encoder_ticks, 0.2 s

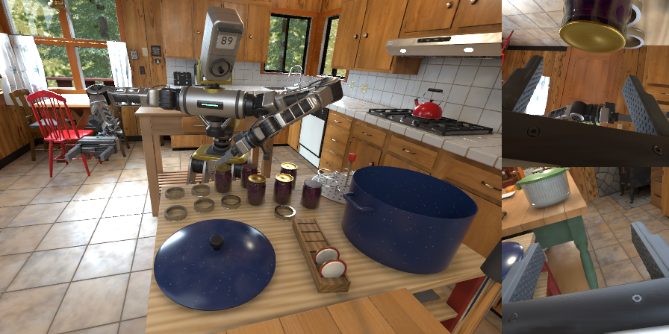R joints 99 75 -122 122 -38 -36 -56, 535 -258 179, 96 29 -4, 29 -96 0, 88. L joints -42 118 31 127 -27 40 101, 327 126 142, -7 -76 -64, 100 -9 0, 81. Torso joints 397. Base. Camera 1146 347 482, -90 -13 -41, -17 98 5
3170,2903,664,3436,1613,1642,1407,88,1571,3388,2396,3492,1746,2499,3197,81,397,0,0,2048

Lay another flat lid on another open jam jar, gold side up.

3169,2904,665,3435,1611,1643,1409,88,1570,3390,2397,3492,1746,2498,3197,81,397,-1,0,2033
